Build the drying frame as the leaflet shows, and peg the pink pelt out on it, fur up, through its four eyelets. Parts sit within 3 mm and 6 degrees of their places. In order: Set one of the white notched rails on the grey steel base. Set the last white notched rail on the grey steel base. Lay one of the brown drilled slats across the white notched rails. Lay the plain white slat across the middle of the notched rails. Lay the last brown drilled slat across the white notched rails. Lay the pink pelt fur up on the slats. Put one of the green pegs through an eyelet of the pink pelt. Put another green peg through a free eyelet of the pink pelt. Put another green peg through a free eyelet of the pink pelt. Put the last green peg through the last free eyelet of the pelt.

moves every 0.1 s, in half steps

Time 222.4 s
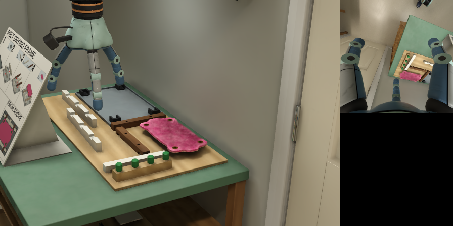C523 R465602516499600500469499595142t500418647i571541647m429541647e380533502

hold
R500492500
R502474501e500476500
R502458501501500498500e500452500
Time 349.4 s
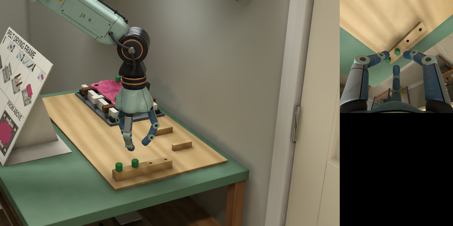C523 R484659570500600500571500429036t500474646i522513646m478513646e407555573

R501532491
hold
hold
hold
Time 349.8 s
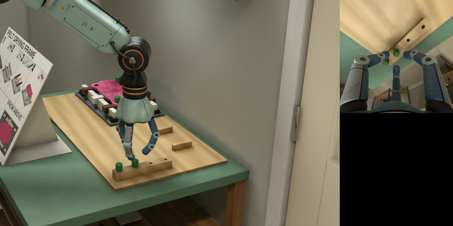C523 R484663569500600500571500429036t500474646i522513646m478513646e409558572

hold
hold
R501510503
R501520503
R500526500
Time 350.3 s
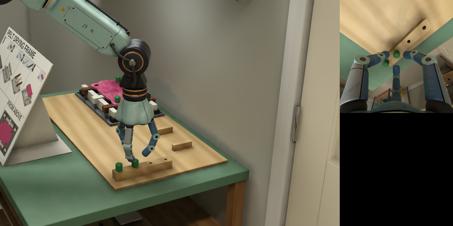C523 R484665569500600500571500429036t500474646i522513646m478513646e409559572

R500528500
R500526500
R500520500
R500510500
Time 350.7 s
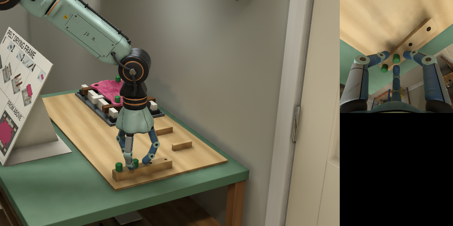C523 R485670569500600500571500429036t500474646i522513646m478513646e411562572

hold
hold
Rt500504500i496498500m504498500
hold
Rt500505500i496498500m504498500
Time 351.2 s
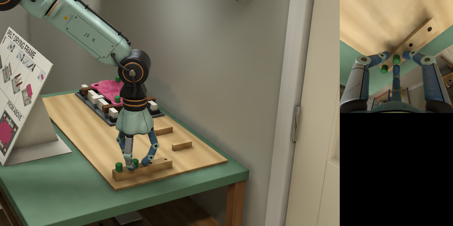C523 R484671569500600500571500429030t500477646i520512646m480512646e411562572

Rt500505500i496498500m504498500
Rt500504500i496498500m504498500
Rt500505500i496497500m504498500
Rt500504500i496497500m504497500
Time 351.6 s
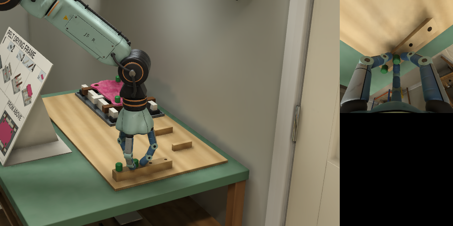C523 R484671569500600500571500429021t500482646i516510646m484510646e411562572

Rt500504500i496497500m504497500
Rt500505500i496498500m504497500
Rt500501500i499500500m501499500
Rt500503498i495497497m505497497
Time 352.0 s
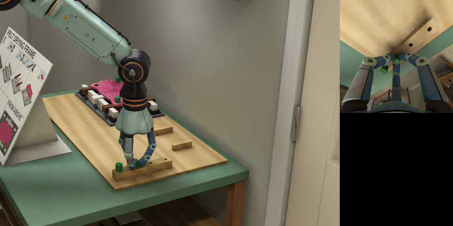C523 R484670569500600500571500429015t500485647i514508647m486508647e411562572

Rt500506496i491495494m509495494
R500498500t500508495i489493493m511494493
R500482500t500508496i490494494
R499462502i491495495m510495495
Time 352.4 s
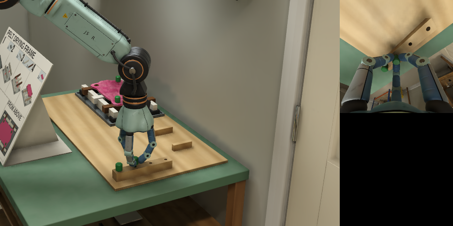C523 R484668569500600500571500429012t500486646i512507646m488507646e410561572

R499440504
R497426512
R489426534500502500500
R482440560
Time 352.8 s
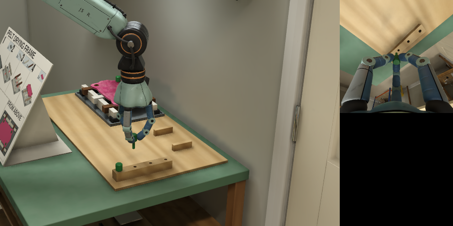C523 R483653574500600500570500429013t500486646i512507646m488507646e405553574

R476464583500500500500
R472484597
R470498603
R471500605
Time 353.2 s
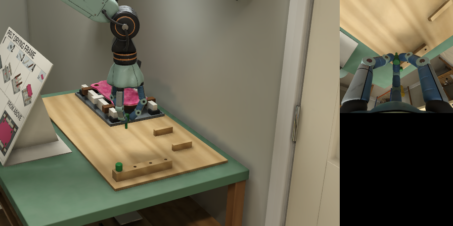C523 R476650595500600500570499429013t500486646i512507646m488507646e400547584

R469500604
R469500604
R469500604
R470500603
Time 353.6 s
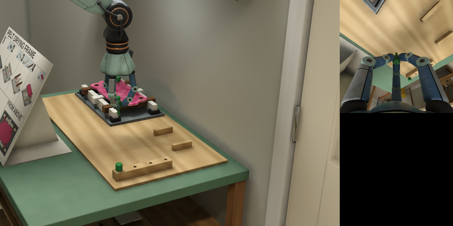C523 R469649618500600499570499429013t500486646i513507646m488507646e396545594

R468500606
R469500604
R471500605
R470500603
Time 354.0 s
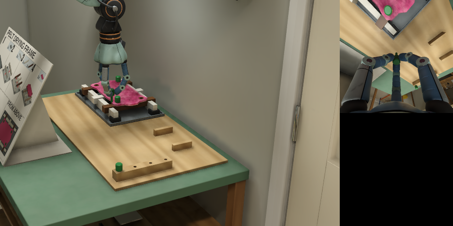C523 R462650641500600499570499429013t500486646i513507646m488507646e393546605

R469500604
R470500603
R469500604
R469500604
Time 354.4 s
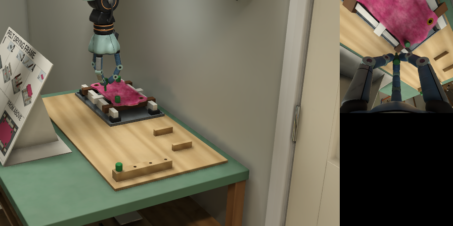C523 R454649664500600499570499429013t500486646i513507646m488507646e390550616

R469500604
R470500603
R471500605
R470504603
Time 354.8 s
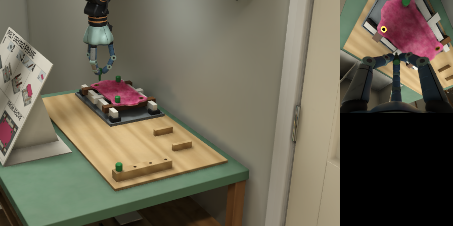C523 R447649687500600499570499429013t500486646i513507646m488507646e388559628

R473514590
R477526574
R487534544503498499500
R496536517
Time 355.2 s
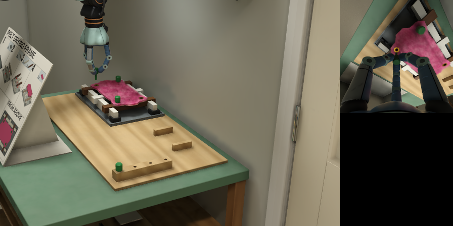C523 R443655700500600499571499429013t500486646i513507646m488507646e387570637

R501522503
hold
hold
hold
R501500498
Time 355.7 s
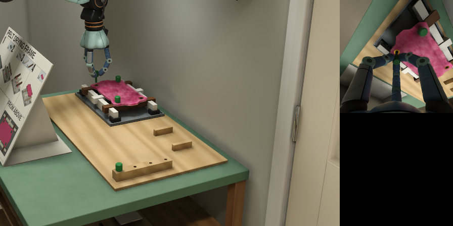C523 R443657700500600500571500429013t500486646i513507646m488507646e387571637

hold
hold
hold
R501506498499502502500
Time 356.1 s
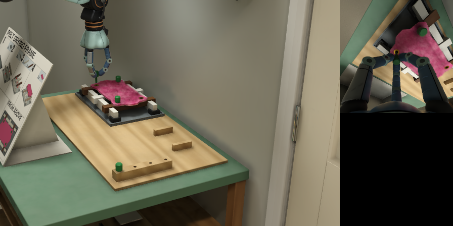C523 R443657700500600500571500429013t500486646i513507646m488507646e387571637

R502512497
R501512498
R500510500
R500510500
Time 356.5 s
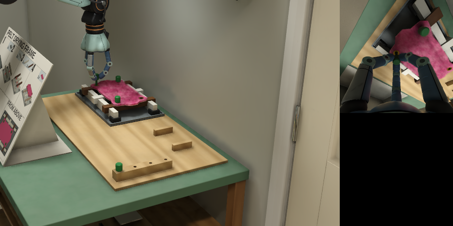C523 R443660699500600500570500429013t500486646i513507646m488507646e388573637

R500510500
R500510500
R500510500
hold
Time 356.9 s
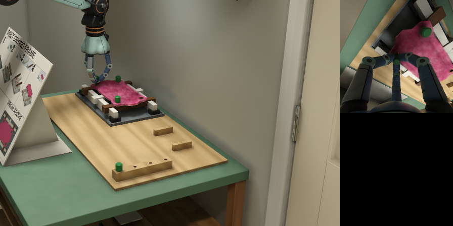C523 R443662699500600500570500429013t500486646i513507646m488507646e388574638

R500504500
hold
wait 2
R500504500
R500508500
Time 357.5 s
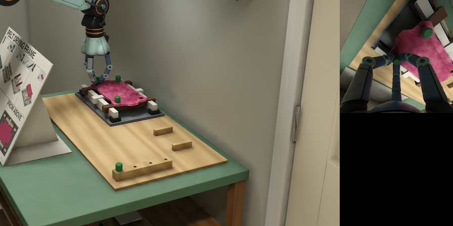C523 R443663700500600500570500429013t500486646i513507646m488507646e388574638

R500510500i490494495m509494495
R500508500
R500508500
R500508500
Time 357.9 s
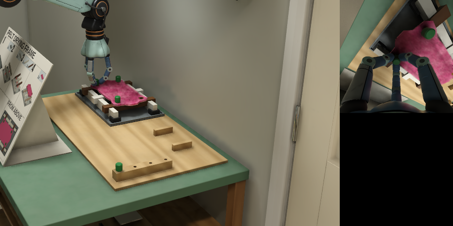C523 R443665700500600500570500429013t500486646i512507646m487507646e388575638

R500506500
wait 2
Rt500504499i495497498m505497498
Rt500499500i499500500m501500500
Rt500498500i502501500m498501500
Rt500496500i504502500m496502500
R500502500t500489500i510506500m490506500
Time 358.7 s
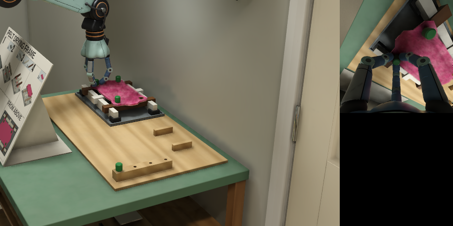C523 R443665700500600500570500429017t500484646i514508646m486508646e388575638

Rt500479500i518510500m482511500
Rt500483500i516510500
Rt500492500i512507500
Ri507504500m497502500
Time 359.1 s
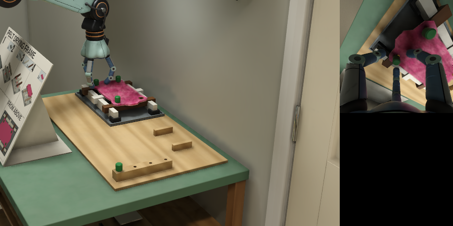C523 R443665700500600500570500429054t500465646i530518646m469518646e388575638

Ri500500501m501499501
hold
Ri497498500
Ri497498500
Ri497498500
R500498500
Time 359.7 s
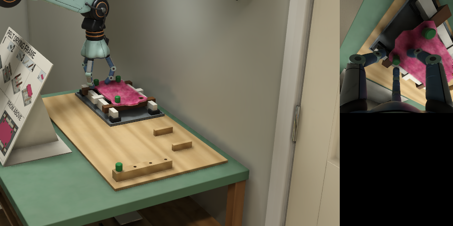C523 R443665700500600500570500429053t500466646i530517647m470517647e388575638

R500492500i498499500
R500480500i499500500
R500468500i501500500
R502460487
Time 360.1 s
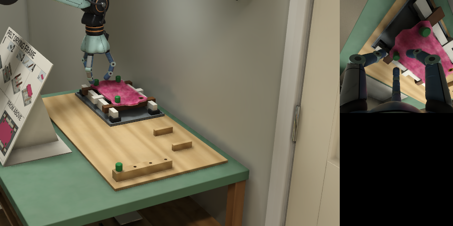C523 R443660699500600500570500429052t500466646i529517647m470517647e388573637

R507456464
R513462437
R519482414501500503500
R522496399
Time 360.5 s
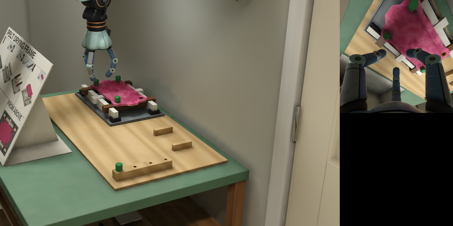C523 R447654684499600500570501429052t500466646i530516647m470517647e388561630

R523500397501500503500
R522498399502500501500
R521500396502500501500
R522500399501500503500
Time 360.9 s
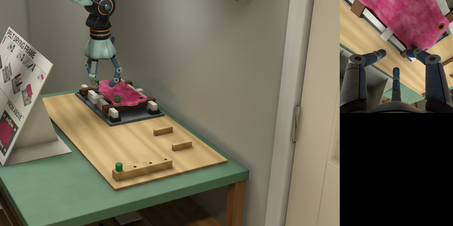C523 R452654661498600502570503429052t500466646i530517647m470517647e390551617

R522500399501500503500
R520500401
R520500401502500501500
R522500399501500503500
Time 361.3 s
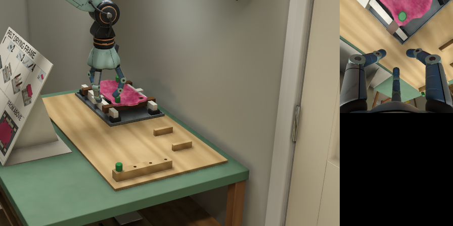C523 R457654640496600504570505429052t500466646i530517647m470517647e392546606

R523500397501500503500
R522500399501500503500
R522500399502500501500
R520500401502500501500
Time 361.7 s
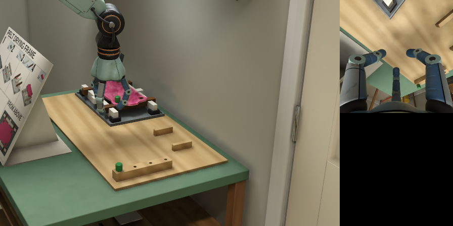C523 R462654617495600506570508429052t500466646i530517647m470517647e395544595

R522500402
R522500399501500503500
R522500399
R523500397501500503500
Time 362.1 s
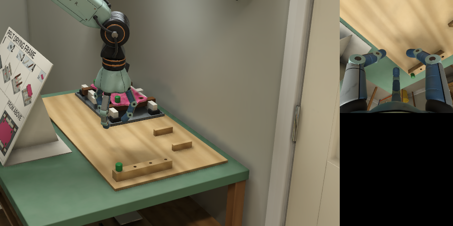C523 R467654595493600507570510429052t500466646i530517647m470517647e398544584

R522500399
R520502398502500501500
R520502401
R520508405
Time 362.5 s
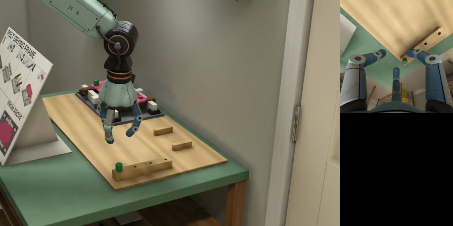C523 R472654573492599508570511429052t500466646i530517647m470517647e401547573

R518526416499500502500
R512536443
R506540473500500500500
R502530494
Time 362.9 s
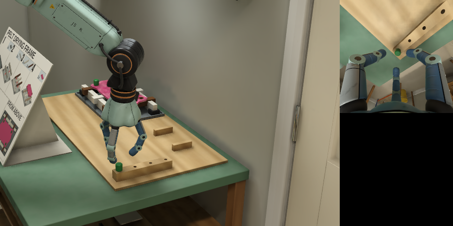C523 R475662563491599509570512429052t500466646i530517647m470517647e406554567

R500514500
hold
hold
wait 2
R500510500t500510501i495498500m505497500
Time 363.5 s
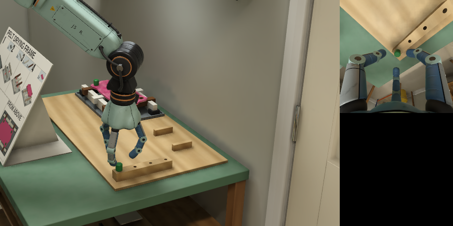C523 R475662563492599508570512429052t500466646i530517647m470517647e406555567

R500522500
R502528501t500505500m505497500
R502528501t500503500i496498500m505497500
R500526500i496497500m505498500
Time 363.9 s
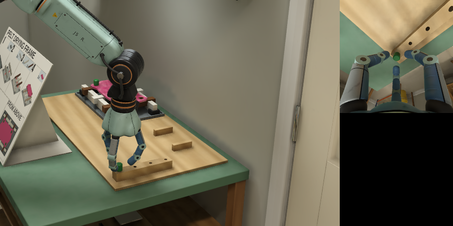C523 R475668563492599508570512429039t500474647i525514647m476514647e408557567

R500520500t500502499i498499499m502499499
R500512500t500506498i494496498m506497497
Rt500501500i498499500m501499500
Rm500500501
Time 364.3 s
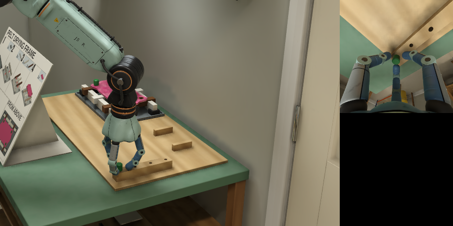C523 R475671563492599508570512429028t500479646i520511645m481511645e409559567

hold
Rt500505500i497498500m504498500
Rt500505500i497498501
Rt500505500m505497500
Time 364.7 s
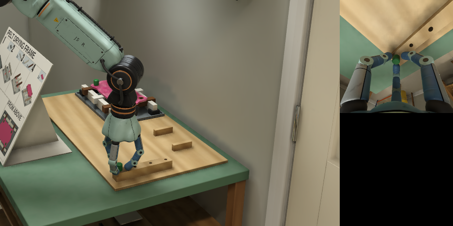C523 R475671563492599508570512429023t500481647i518510646m483510646e409559567

Rt500505500i496498500m504498500
Rt500505500i495498500m504498500
Rt500505500i495497500m504497500
Rt500505500i496498500m504497500
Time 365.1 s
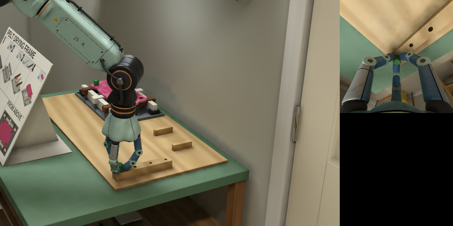C523 R475671563492599508570512429015t500486647i514508647m486508647e409559567

Rt500501500i499499500m501500500
Rt500504497i495497497m505498497
Rt500507496i491495495m509495495
R500498500t500510495i488493493m511493493
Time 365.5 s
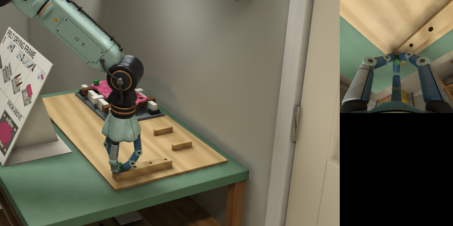C523 R475671563492599508570512429013t500487646i513508646m487507646e409559567

R500482500t500509496m510494494
R500464500
R499442504500504500500
R499428512502510501500
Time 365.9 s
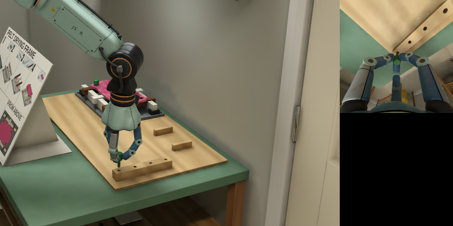C523 R475661564492599509568512428012t500487646i513508646m488507646e406555567

R504428534502516501500
R506442559500520500500
R508466582500524500500
R508486597500528500500
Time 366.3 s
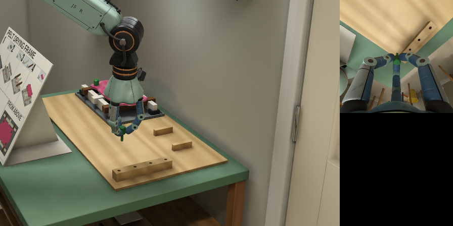C523 R476651578494599510555512418012t500487646i513508646m488507646e403549573

R508496604502530501500
R509498605502532501500
R508500607500534500500
R509500605501534498500
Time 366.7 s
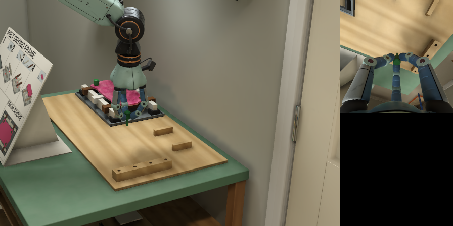C523 R477650601496599511533511406012t500487646i513508646m488507646e402550583

R509500605503536499500
R508500604502536501500
R509500605500536500500
R509500605501536498500
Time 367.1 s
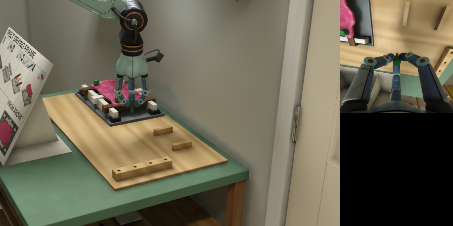C523 R479650624499599511507511401012t500487646i513508646m488507646e403553594

R509500605501536498500
R509500605501534498500
R508502604503534499500
R508500604503532499500
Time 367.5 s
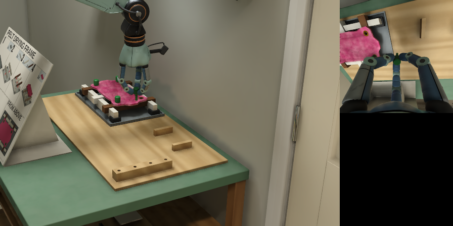C523 R481650647502599512481512403012t500487646i513508646m488507646e403560605

R509500605501530498500
R508502604501528498500
R509512595501524498500
R507522579500520500500
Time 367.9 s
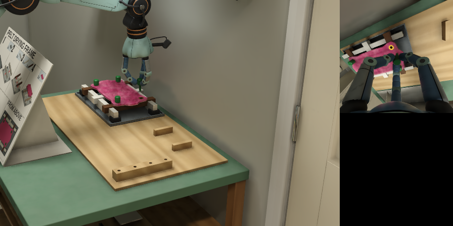C523 R482652669505599511462512408012t500487646i513508646m488507646e405575617

R505532547502512501500
R503534517503506499500
R502520501
hold
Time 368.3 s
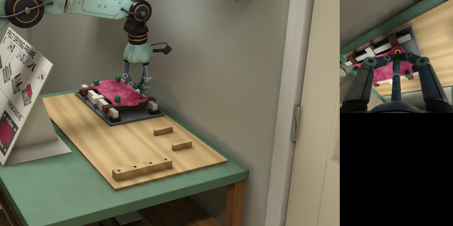C523 R482657673505599511458512410012t500487646i513508646m488507646e406584620

R500500500
hold
hold
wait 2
R500502500496500499500
